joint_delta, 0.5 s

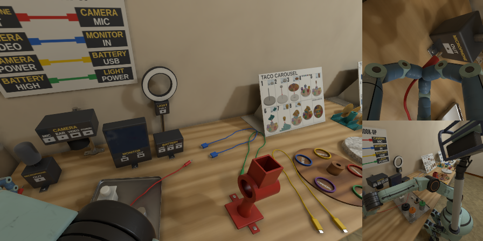R joints -64 42 50 -48 71 137, 471 551 62, 59 -4 -81, 35 -89 30, 1, tips 0 -8 133, 6 4 130, -7 8 134. Torso joints 25. Base. Camera 106 182 486, 78 -26 -56, -32 -95 0

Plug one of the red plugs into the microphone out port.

R501499503499493504499t500507496i497498498m509491492 B500500500
